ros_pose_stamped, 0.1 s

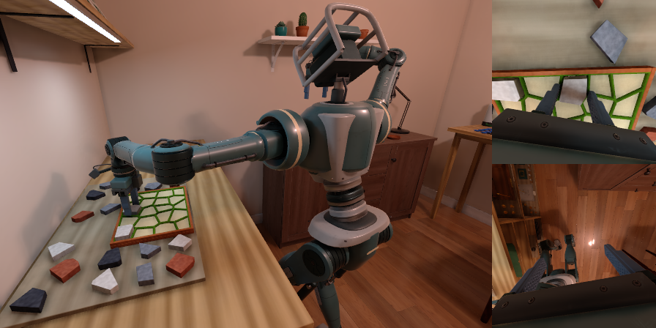R 340 -241 360, 0 0 -100, 0 -100 0, 110. L 309 624 45, 0 -1 -100, 88 -48 1, 53. Base. Camera -488 663 462, 80 -49 -36, -53 -85 -1
right_pose: {position: {x: 0.3398, y: -0.2410, z: 0.3602}, orientation: {x: -1.000, y: 0.000, z: 0.000, w: 0.000}}
right_gripper: {position: 0.1100}
left_pose: {position: {x: 0.3088, y: 0.6235, z: 0.0453}, orientation: {x: 0.861, y: 0.508, z: 0.000, w: 0.004}}
left_gripper: {position: 0.0527}
base: {forward: 0.0000, left: 0.0000, turn_left: 0.000}

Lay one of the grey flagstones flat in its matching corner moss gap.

left_pose: {position: {x: 0.3088, y: 0.6236, z: 0.0489}, orientation: {x: 0.861, y: 0.508, z: 0.000, w: 0.004}}
left_gripper: {position: 0.0607}
base: {forward: 0.0001, left: 0.0000, turn_left: 0.000}
